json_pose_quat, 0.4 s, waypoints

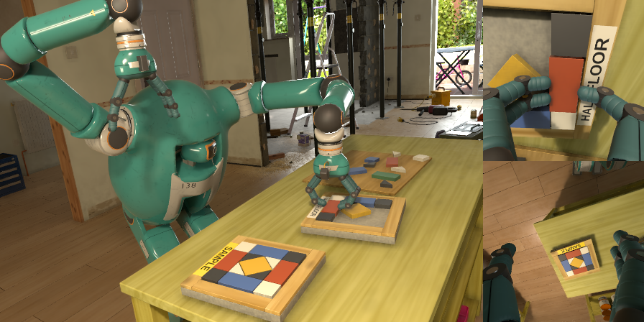R 357 -257 326, 0 0 -100, 0 100 0, 126, tips 0 -75 146, 12 74 147, -12 74 147. L 562 124 29, 0 0 -100, -92 -40 -1, 31, tips 0 26 130, 12 -22 131, -12 -23 130. Base. Camera 1192 -651 468, -76 59 -28, 64 76 -10
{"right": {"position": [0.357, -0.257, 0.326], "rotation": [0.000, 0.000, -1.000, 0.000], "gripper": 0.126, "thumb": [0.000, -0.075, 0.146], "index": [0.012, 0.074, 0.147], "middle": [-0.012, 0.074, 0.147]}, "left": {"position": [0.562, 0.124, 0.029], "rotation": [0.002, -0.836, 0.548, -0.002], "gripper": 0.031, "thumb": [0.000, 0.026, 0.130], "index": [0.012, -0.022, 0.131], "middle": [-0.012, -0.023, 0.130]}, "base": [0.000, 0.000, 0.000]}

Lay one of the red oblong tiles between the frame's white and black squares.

{"right": {"position": [0.356, -0.257, 0.327]}, "left": {"position": [0.562, 0.125, 0.033], "rotation": [0.002, -0.839, 0.545, -0.002], "gripper": 0.038, "thumb": [0.000, 0.029, 0.130], "index": [0.012, -0.026, 0.131], "middle": [-0.012, -0.026, 0.130]}, "base": [0.000, 0.001, 0.000]}
